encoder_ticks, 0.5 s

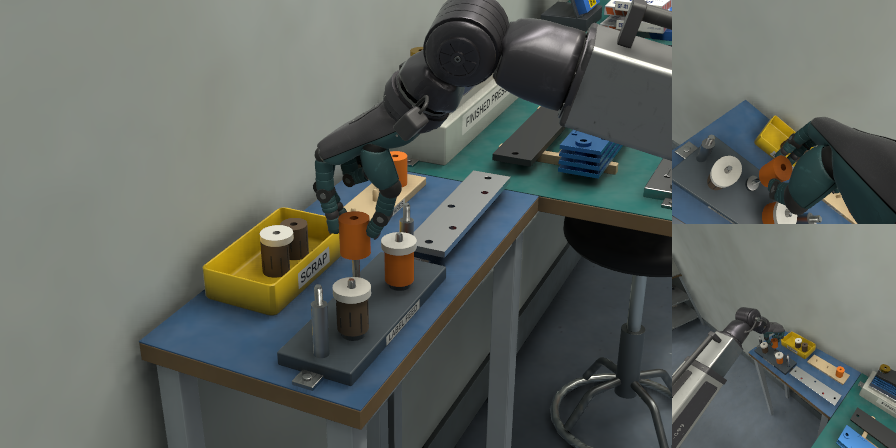R joints -30 105 86 -9 -69 14, 625 320 113, 0 0 -100, 96 29 0, 23, tips 15 27 122, 24 66 123, 6 65 123, -8 28 64, -17 31 56. Torso joints 465. Base. Camera -22 962 575, 65 -61 -45, -70 -71 -4
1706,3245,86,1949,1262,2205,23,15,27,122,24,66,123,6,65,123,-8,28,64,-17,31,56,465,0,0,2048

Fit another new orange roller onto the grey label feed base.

1705,3242,84,1948,1266,2207,8,16,41,118,22,57,121,6,59,121,-8,28,63,-17,31,57,465,0,0,2048
